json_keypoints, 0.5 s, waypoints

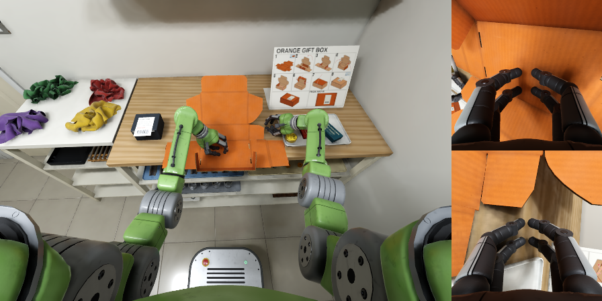R 706 -221 908, 54 49 -69, 72 16 68, 4, tips 19 -10 147, 18 10 146, -18 10 147, -18 -10 147. L 562 23 903, 7 -46 -88, -11 88 -47, 14, tips 19 14 146, 18 -16 147, -18 -16 147, -18 16 147. Base. Head 0 56. Camera 102 -1 1577, 56 0 -83, 0 -100 0
{"right": {"points": [641.2, -280.3, 990.7, 697.1, -223.2, 900.5, 714.1, -219.4, 916.4], "thumb": [18.8, -9.8, 147.1], "index": [18.4, 9.7, 146.5], "middle": [-18.4, 10.2, 146.8], "ring": [-18.4, -10.0, 146.7]}, "left": {"points": [553.9, 78.3, 1008.9, 559.8, 38.0, 894.7, 563.6, 7.9, 910.7], "thumb": [18.5, 14.5, 145.9], "index": [18.4, -15.8, 146.6], "middle": [-18.4, -15.9, 146.7], "ring": [-18.4, 15.7, 146.6]}, "base": [0.0, 0.0, 0.000], "head": [0.001, 0.977]}

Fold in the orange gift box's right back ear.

{"right": {"points": [659.1, -263.5, 984.0, 693.7, -188.6, 896.1, 708.2, -179.7, 912.6], "index": [18.4, 10.2, 147.3], "middle": [-18.4, 10.2, 147.2], "ring": [-18.4, -10.2, 147.4]}, "left": {"points": [553.1, 79.9, 998.4, 557.5, 46.2, 880.6, 563.1, 2.5, 903.9], "thumb": [18.1, 29.6, 150.7], "index": [18.4, -15.4, 146.5], "middle": [-18.4, -16.1, 146.7], "ring": [-18.4, 27.2, 149.6]}, "base": [0.0, 0.1, 0.000]}
